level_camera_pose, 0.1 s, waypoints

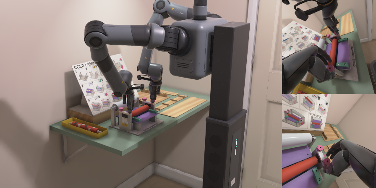R 67 673 1989, 0 100 0, 7 0 100, 32, tips 17 22 123, 26 71 125, 6 71 124, -13 40 66. L -57 673 1823, 1 100 0, -7 0 -100, 32, tips 17 -22 123, 26 -71 125, 6 -71 124, -13 -40 66. Base. Camera 799, 0 31 95, 100 0 0
R517668747500600500507500600032t500500500i500500500m500500500r500500500 L486668706501600500493500400032t500500500i500500500m500500500r500500500 B500500500

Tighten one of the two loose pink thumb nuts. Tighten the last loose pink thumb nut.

R517668747500600500460500592032i499499500m500499500 L485668705500600499541499409032m500501500r500499499
